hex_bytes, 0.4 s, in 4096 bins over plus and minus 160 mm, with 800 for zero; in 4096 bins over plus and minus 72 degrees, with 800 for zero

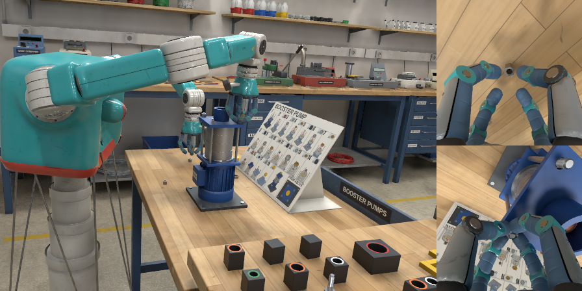R 78 233 1115, -7 100 3, -12 -4 99, 7, tips 0 -6 118, 9 0 119, 0 14 121, -10 0 120. L -79 452 1496, 0 100 0, 27 0 -96, 28, tips 0 20 123, 21 0 123, 0 -21 123, -21 0 123. Base. Camera 498, 2 27 96, 100 -7 0

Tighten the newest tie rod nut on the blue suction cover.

8057FE7FF80580589CFFF8008008008038007F0800800800800800800800800800800800800C87800800800800800800800800800800800800800800800
